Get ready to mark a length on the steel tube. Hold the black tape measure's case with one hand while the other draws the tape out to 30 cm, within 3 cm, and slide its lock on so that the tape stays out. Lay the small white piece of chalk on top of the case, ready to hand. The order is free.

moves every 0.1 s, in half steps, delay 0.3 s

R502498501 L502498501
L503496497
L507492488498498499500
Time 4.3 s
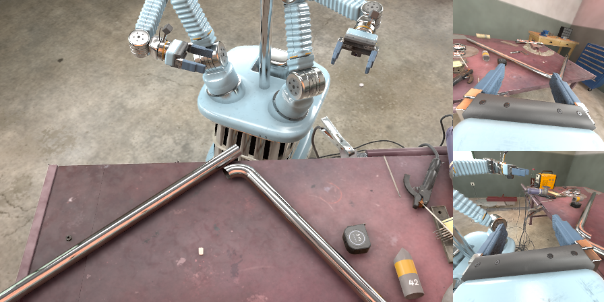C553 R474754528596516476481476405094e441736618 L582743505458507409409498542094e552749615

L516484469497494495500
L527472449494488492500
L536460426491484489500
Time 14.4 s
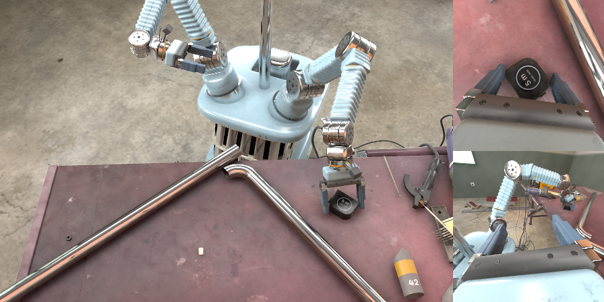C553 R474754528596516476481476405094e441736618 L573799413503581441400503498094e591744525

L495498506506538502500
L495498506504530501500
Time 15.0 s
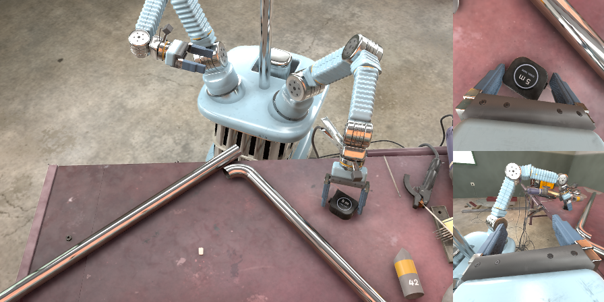C553 R474754528596516476481476405094e441736618 L571799414483584448405500532094e596748523

L500498503500500500497
hold
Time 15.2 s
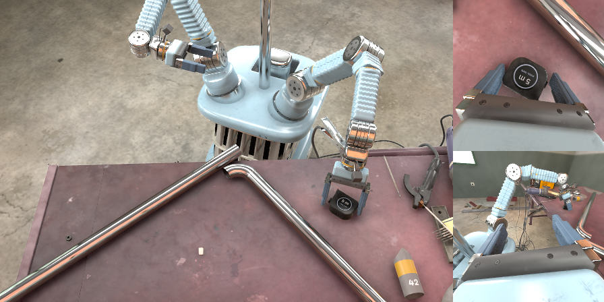C553 R475754528596516476481476405094e441736618 L571799414482584449406500533094e597748523

L500496503500500500497
hold
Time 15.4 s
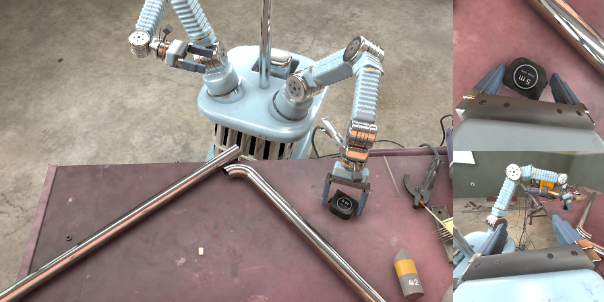C553 R474754528596516476481476405094e441736618 L571799414482584449406500533094e597748523

L499496502497500500497
hold
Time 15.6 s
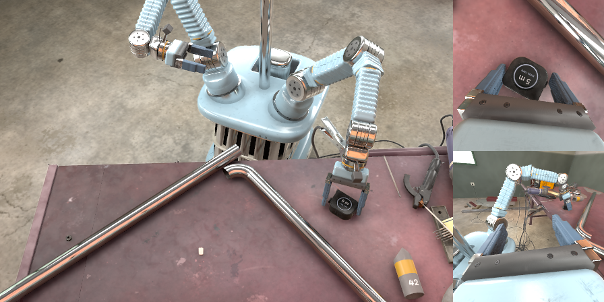C553 R475754528596516476481476405094e441736618 L571799414482584449406500533088e597748523

L499496502500500500497
hold
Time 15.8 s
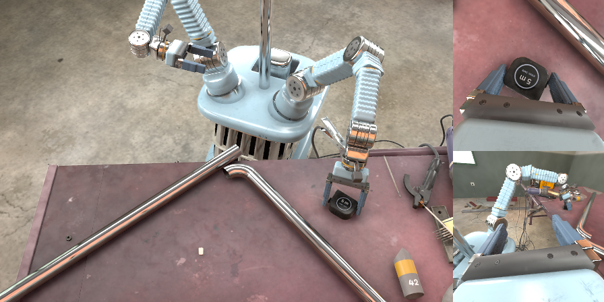C553 R475754528596516476481476405094e441736618 L571799414482584449406500533086e597748523

hold
hold
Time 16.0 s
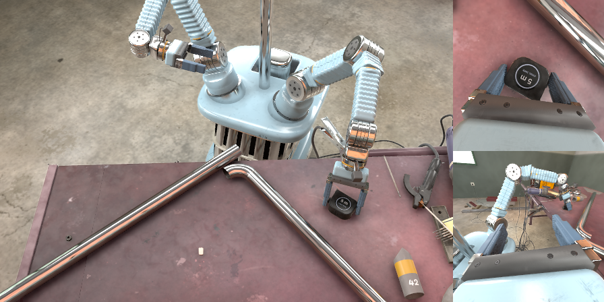C553 R475754528596516476481476405094e441736618 L571799414482584448406500533085e597748523

R510500488500506500497 L500480500500496500500
R524504471501512498490 L498460499500492500500
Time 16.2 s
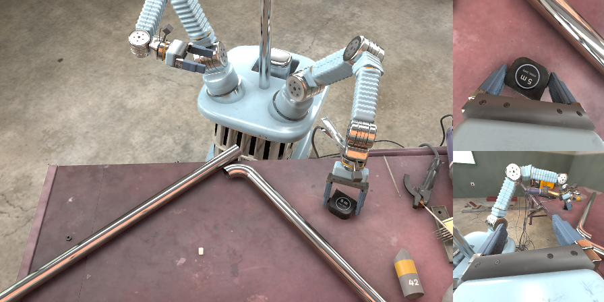C553 R474754528596516476481476405094e441736618 L571799414482584449406500533085e597748523

R542508449503518497500 L494432498500486500500
R555512434504524495482 L493416496500480500500
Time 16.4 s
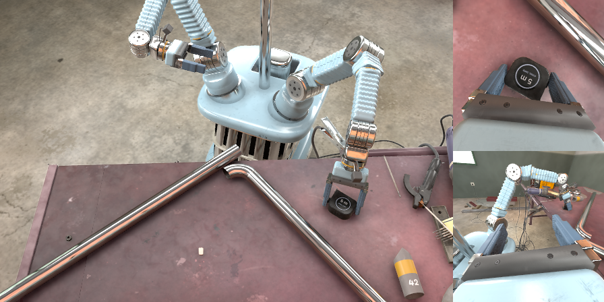C553 R475754527596516475480476405094e441736618 L571798414482584449406500533085e597748523

R565514419505530494500 L490424494497472500500
R570516413504534493478 L486446491497466500500
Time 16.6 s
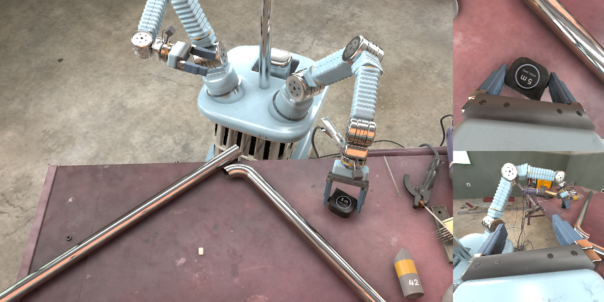C553 R478755523594515471474477406094e441736617 L570793414484584448404500529085e595747523

R573516410504536493500 L485468490498462499500
R573518410505536494492 L483478489500460500500
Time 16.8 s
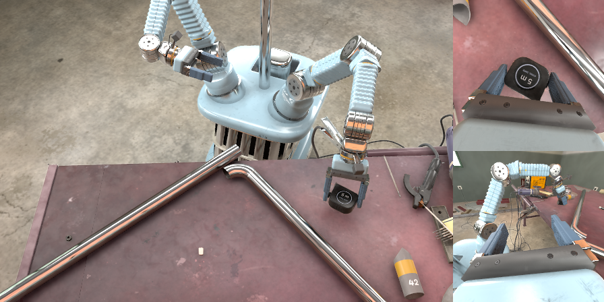C553 R485757515592514463466479408076e441736616 L570785413489584447402500521085e593747522

R571516409505536494500 L485482490500460500500
R571518409505538494492 L484482492500460500500
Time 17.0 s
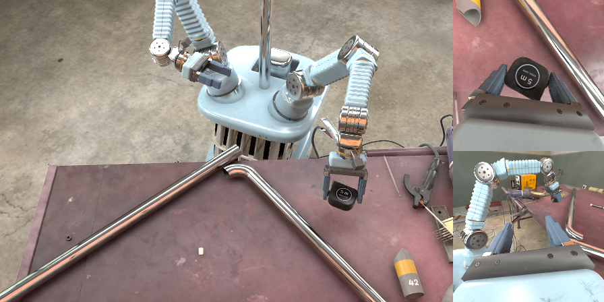C553 R492759506587512453455481413068e442735613 L568782412495584446400500509085e591747520

R570516410504538493500 L485482493500460500500
R572518411504538493492 L484482492500460500500
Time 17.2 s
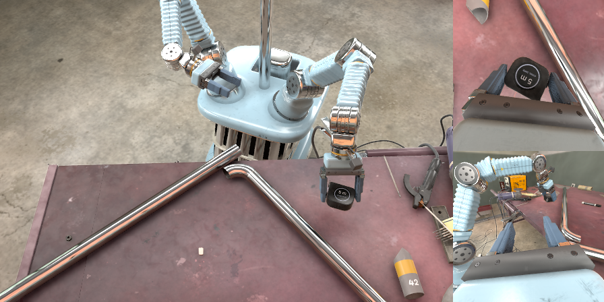C553 R499760497582512443445484418060e442735608 L567781411503584446400500495085e588747518

R570518410504536493500 L485482493500460500500
R572520411505536494492 L485482493500460500500
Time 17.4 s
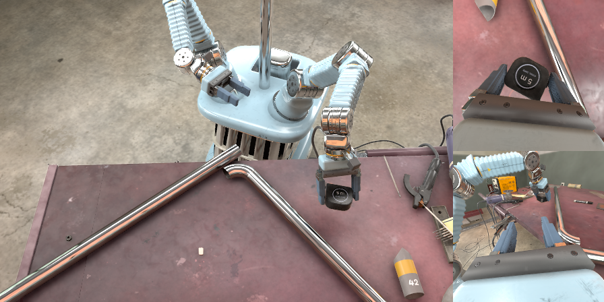C553 R505762489575511434436487425052e444734603 L565780410510584447402500482085e585748515

R570520413505534494500e575496420 L484482494498464499500
R568520416507534495492e611494433 L485486496498468499500
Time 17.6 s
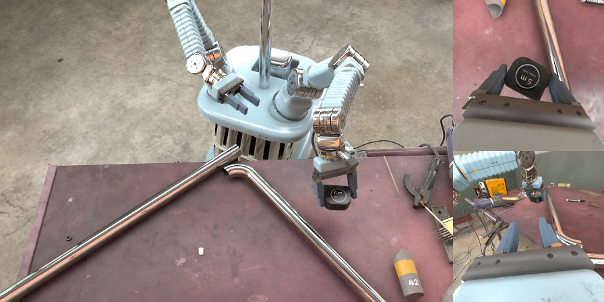C553 R512764480567510426427489433044e446734595 L564778409517584449405500469085e582750511

R561518424504532495500e639496455 L490488497498476499500
R551514436503528497500e660502477 L496490499500486500500
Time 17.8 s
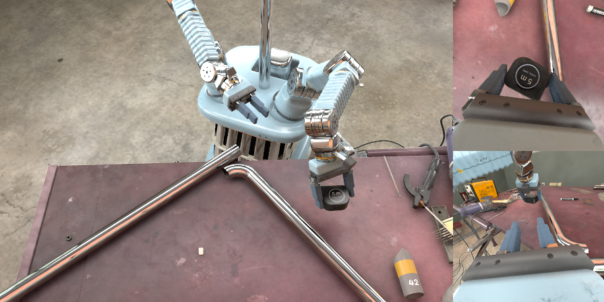C553 R519766471558511420420492441036e452734587 L562777408523584451410500457085e578751508

R545508444501526496492e673514493 L496492502500492500500
R548506436501526496500e695536494 L496492502500494500500
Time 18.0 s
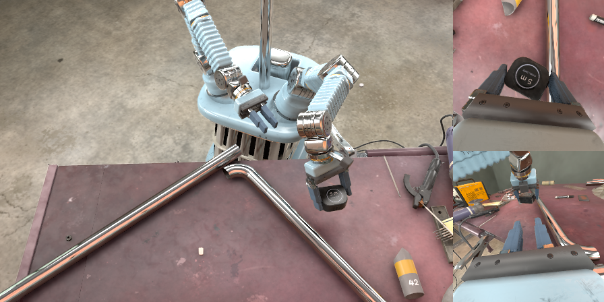C553 R525769463550512414414495449028e464733582 L561776407528584453414500449085e574753505

R556506424501530496500e704564483
R558506413501526496500e678584462
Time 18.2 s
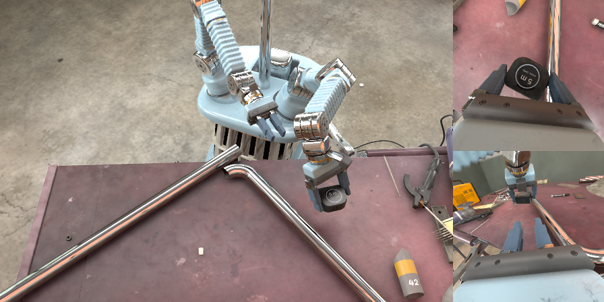C553 R529771458543512411410497456020e479734581 L561776407529584454415500447085e573753504

R554506404500520497500e631590440
R540508403498512499500e575582422
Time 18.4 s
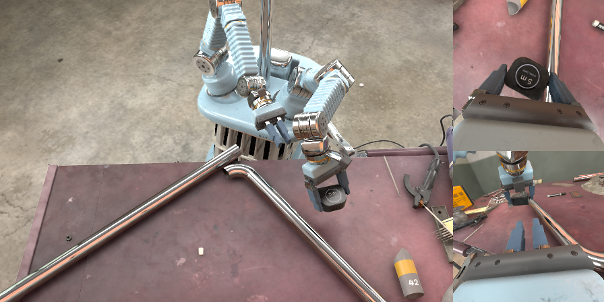C553 R534772451536513407407498464020e498739580 L561776407530584455416500445085e572754503

R531508406498506499497e538570414
R522506424498502499497
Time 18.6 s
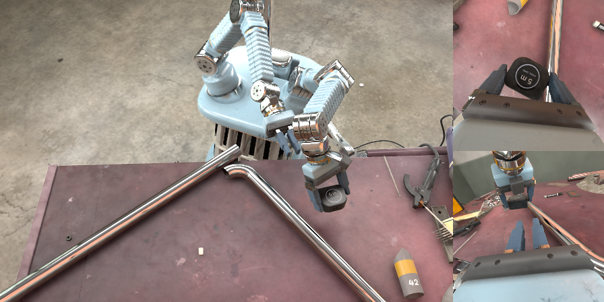C553 R541773439528513405404500471020e511747575 L561776407530584455416500445085e571754503

R514502446
R509498471
